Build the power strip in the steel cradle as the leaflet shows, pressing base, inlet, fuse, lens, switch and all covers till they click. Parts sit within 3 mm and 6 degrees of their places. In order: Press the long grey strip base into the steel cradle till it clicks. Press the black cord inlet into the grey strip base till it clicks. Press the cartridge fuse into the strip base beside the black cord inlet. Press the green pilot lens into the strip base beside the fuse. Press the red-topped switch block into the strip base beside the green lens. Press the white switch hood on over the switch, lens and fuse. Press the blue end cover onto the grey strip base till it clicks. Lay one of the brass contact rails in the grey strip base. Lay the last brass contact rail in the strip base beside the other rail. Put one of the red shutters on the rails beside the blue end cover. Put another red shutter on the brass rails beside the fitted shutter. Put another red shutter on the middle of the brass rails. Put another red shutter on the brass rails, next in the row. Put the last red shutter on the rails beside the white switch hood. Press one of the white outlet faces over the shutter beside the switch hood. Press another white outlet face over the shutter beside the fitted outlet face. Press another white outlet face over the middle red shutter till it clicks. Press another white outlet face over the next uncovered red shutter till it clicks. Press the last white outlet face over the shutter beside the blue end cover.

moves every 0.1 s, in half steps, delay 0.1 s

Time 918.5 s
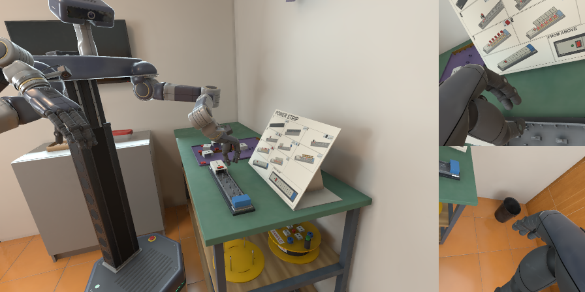C519 R406540378500600500593500464096t515488623i521606624m504606625r487607622l472604602e326533355 L508591451504600503429505430019t515471624i524437626m507437626r490459566l478461559e489530507

L488502607503466500500e501438553
L488502607504466499500i500499500e496434550
L486502608504464499500e492446550
L487504605503464500500e487474561
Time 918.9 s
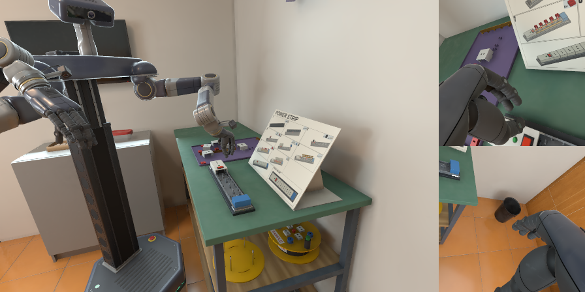C519 R406539378500600500593500464096t515488623i521606624m504606625r487607622l472604602e326533355 L505591474504600506449508415016t515469624i524438626m507438625r490459566l478461559e489516520

L487506605503466500500e482494572
L488506607504466499500e478500572
L488506604504466499500e475498569
L490506603504466499500e472494567
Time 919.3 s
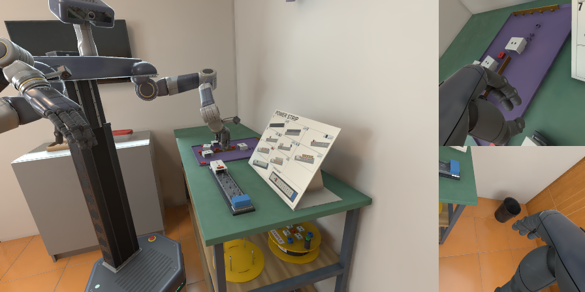C519 R406540378500600500593500464096t515488623i521606624m504606625r487607622l472604602e326533355 L503592497503600510473510404016t515469624i524438625m507438625r490459566l478461559e485512535

L488510604504468499500
L487512603503468500500
L487512603503466500500
L489514601504466499500e463498551
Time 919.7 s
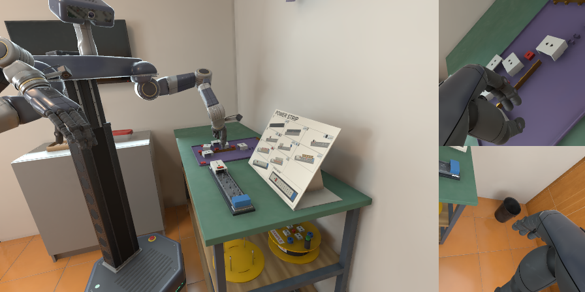C519 R406540378500600500593500464096t515488623i521606624m504606625r487607622l472604602e326533355 L500594520500599512498512401016t515469624i524438625m507438625r490459566l478461559e478512550

L489518591504470499500
L491522577503476500500
L492526555503482500500
L494528536503488500500
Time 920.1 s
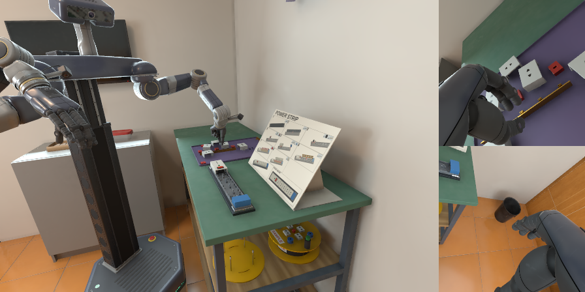C519 R406539378500600500593500464096t515488623i521606624m504606625r487607622l472604602e326533355 L498599542497599514522515403016t515469624i524438625m507438625r490459566l478461559e469514562

L497518517
hold
hold
hold
